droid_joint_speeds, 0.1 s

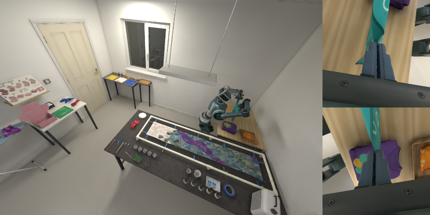R joints 123 6 -92 88 -57 88 -7, 368 68 1118, 0 8 -100, 100 -1 0, 2. L joints 130 83 -110 103 138 -90 -62, 371 309 1104, 0 -67 -74, -100 0 0, 2. Torso joints 354. Base. Camera -397 -1627 2221, -24 71 -66, 93 37 6

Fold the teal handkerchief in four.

[-0.06, 0.06, -0.05, 0.27, -0.07, -0.16, 0.15, 0.99, -0.17, 0.22, -0.06, 0.08, 0.10, 0.11, -0.30, 0.97, 0.001, 0.000, 0.000, 0.00]
